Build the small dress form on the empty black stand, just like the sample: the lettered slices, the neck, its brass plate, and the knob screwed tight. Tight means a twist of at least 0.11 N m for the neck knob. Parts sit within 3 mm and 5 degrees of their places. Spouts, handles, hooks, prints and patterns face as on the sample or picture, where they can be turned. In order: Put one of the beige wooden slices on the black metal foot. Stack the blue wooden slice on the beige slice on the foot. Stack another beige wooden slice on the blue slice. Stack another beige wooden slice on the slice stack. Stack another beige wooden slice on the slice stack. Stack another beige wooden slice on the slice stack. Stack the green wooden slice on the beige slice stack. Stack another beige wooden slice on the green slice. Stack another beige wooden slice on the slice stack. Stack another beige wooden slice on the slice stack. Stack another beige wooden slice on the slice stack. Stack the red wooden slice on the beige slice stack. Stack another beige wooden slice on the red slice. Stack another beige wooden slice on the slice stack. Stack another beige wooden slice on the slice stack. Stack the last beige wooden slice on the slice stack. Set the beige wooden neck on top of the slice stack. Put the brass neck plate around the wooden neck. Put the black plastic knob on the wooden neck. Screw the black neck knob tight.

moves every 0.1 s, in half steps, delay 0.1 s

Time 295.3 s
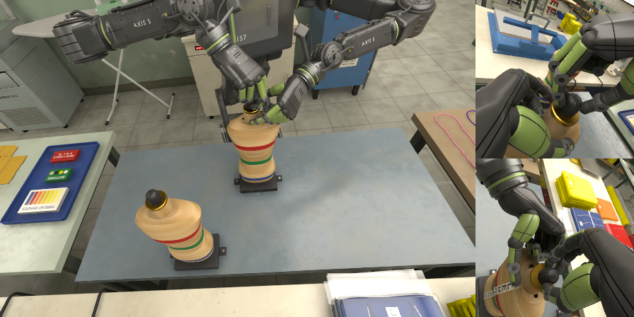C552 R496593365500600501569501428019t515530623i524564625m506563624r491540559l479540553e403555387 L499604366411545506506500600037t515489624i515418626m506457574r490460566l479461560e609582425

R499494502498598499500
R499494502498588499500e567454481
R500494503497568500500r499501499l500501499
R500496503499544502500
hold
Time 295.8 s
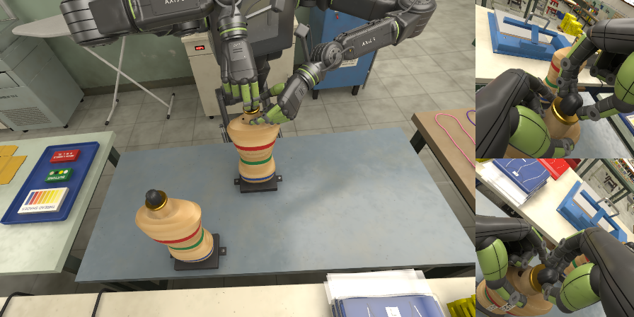C552 R495593365500600500506500400018t514530623i524564625m506563624r490541557l478541552e417545383 L499604366411545506506500600037t515489624i515418626m506457574r490460566l479461560e609582425

R499496502500504500500r500501499
hold
hold
R500494503500494500500t501506499i499496499m500498499 Lt500487500i500511500
R500492503500488500500t499500500i500499500m500499500 Li500512500
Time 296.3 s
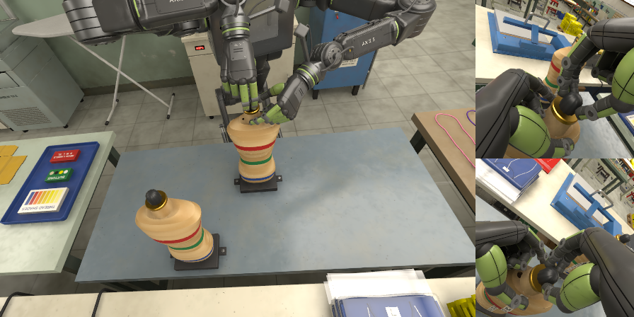C552 R495593365500600500506500400019t515530624i524564625m506563624r490542556l478541551e418545383 L499604366411545506506500600033t515486625i515420626m506457574r490460566l479461560e609582425

R499492502500472500500t500498500i500502500m500502500 Lt500489500i500511500
R499494502500450500500t500497500i500504500m500505500 Lt500498499i500504499m500500499r500500499l500500499
R500498503501426498500t500497500i500505500 Lt501489497i502513497m500500497r500500497l500500498
R500502503503408500500e436542521 Lt502479494i503522494l501500497
R500500503502400501500m500502500r500499502l500499502 Lt502478494i503522494m500500497r500500497
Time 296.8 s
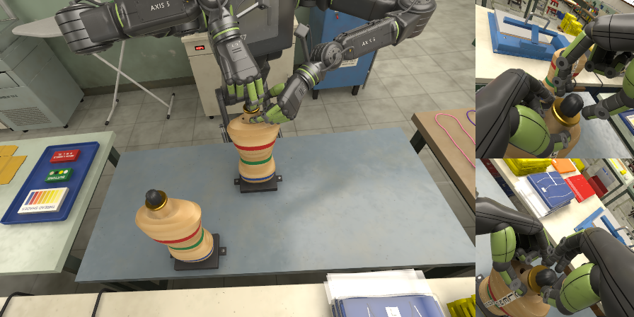C552 R496592365500600501557501418028t514525624i525569625m506567624r490542556l478541551e405553386 L499604365411545506506500600021t515477624i516427625m506456572r490460564l479460558e609582425

R503500502500402500500t500499500m500502501r500499504 Lt502475493i503526492m500500497r500500497l501499498
R503500502501404498500t501499500i499501500m500503501l501498505 Lm500500497r500500497l500500498
R503500502501404498500t501498500r500499506l500499503e506554485 Lm500500497r500500497l500500498
R505498503501410498500e527560472 Lt503475493m500500497r500500497l500500498
R505500503500426500500r500500504l500500502
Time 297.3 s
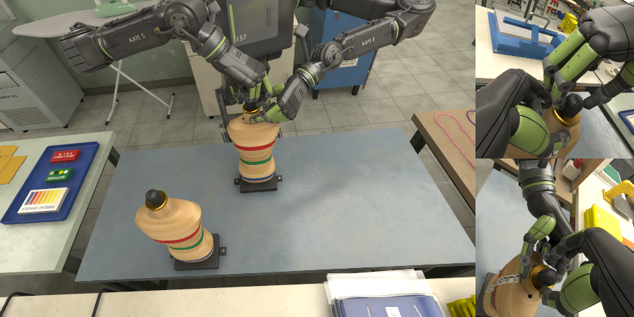C552 R496592365500600501600500492032t515523624i524570625m506571625r490540563l478540556e403566384 L499604365411545506506500600020t515477624i516428625m506456567r490460559l479460554e609582425

R502500504500448500500r500500502 Lm500500497r500499498l500499498
R500498503500474500500r500500502
Rl501500502
Lm500499498r500499499l500499498
hold
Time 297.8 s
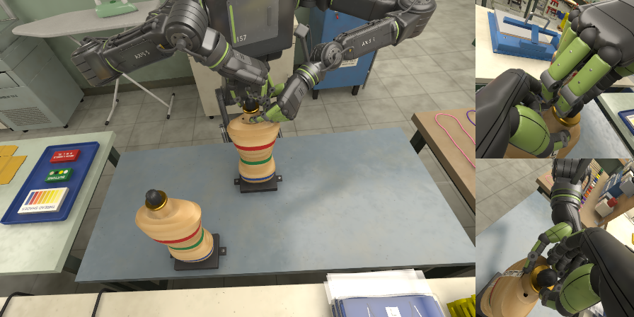C552 R497592365500600501599500516033t515523624i524571625m506571625r490540566l479539559e407568382 L499604365411545506506500600021t515477624i516428625m506455563r490459557l478458551e609582425

hold
Lr499499499
R502498504
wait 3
R498500503500502500500t500508500i500491500m500491500
R497500505500506500500t500511500i500489500m500488500 Lt503477493i502524493r500499500
